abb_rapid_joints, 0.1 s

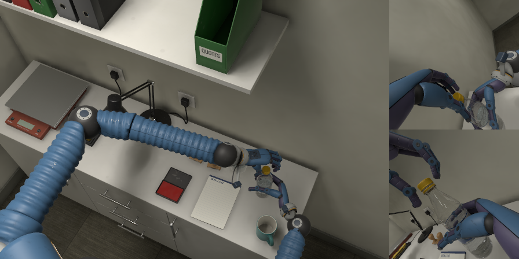R joints 14 24 -3 88 99 -53 13, 743 -241 162, 0 99 -12, 100 0 1, 40, tips 14 10 146, 23 66 141, 6 64 141, -11 72 138. L joints 87 12 -100 90 48 -37 51, 750 -267 277, 19 -20 -96, -61 74 -28, 54, tips 15 -7 144, 23 -76 142, 6 -76 142, -10 -77 138. Torso joints 466. Camera 15 -432 1741, 46 28 -84, 45 -89 -5
T_ROB_R: MoveAbsJ [14.3,23.6,-3.4,87.6,99.0,-53.0,12.9], vmax, fine, tool0;
T_ROB_R: g_MoveTo 40.0;
T_ROB_R: Set_thumb [14.3,9.8,146.0];
T_ROB_R: Set_index [22.7,65.9,140.8];
T_ROB_R: Set_middle [6.3,63.6,141.4];
T_ROB_R: Set_ring [-10.7,72.1,137.8];
T_ROB_L: MoveAbsJ [87.3,11.6,-99.6,89.6,47.5,-37.2,50.7], vmax, fine, tool0;
T_ROB_L: g_MoveTo 54.4;
T_ROB_L: Set_thumb [15.2,-6.9,143.7];
T_ROB_L: Set_index [22.9,-76.1,142.2];
T_ROB_L: Set_middle [5.6,-76.4,141.8];
T_ROB_L: Set_ring [-10.4,-76.7,137.5];
Set_torso [465.7];

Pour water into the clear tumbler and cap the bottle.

T_ROB_R: MoveAbsJ [14.2,23.6,-3.4,87.7,98.8,-52.7,13.1], vmax, fine, tool0;
T_ROB_R: g_MoveTo 25.4;
T_ROB_R: Set_thumb [16.0,27.9,146.7];
T_ROB_R: Set_index [21.5,52.8,137.6];
T_ROB_R: Set_middle [5.5,58.9,139.9];
T_ROB_R: Set_ring [-10.6,67.8,136.7];
T_ROB_L: MoveAbsJ [81.6,13.3,-95.2,92.8,32.0,-40.1,60.5], vmax, fine, tool0;
T_ROB_L: g_MoveTo 54.3;
T_ROB_L: Set_thumb [14.7,-6.1,143.4];
T_ROB_L: Set_index [22.9,-76.0,142.3];
T_ROB_L: Set_ring [-10.3,-76.8,137.5];
